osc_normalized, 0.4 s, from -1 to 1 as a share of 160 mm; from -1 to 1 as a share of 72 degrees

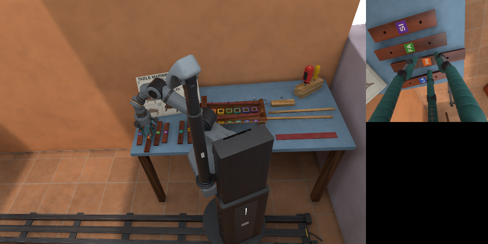R 517 355 38, -1 0 -100, -99 -11 0, 54. Base. Camera -670 317 1329, 68 -11 -73, -32 -94 -15

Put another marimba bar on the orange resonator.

[0.001, 0.000, -0.006, 0.000, 0.000, 0.000, 0.15, 0.000, 0.000, 0.000]
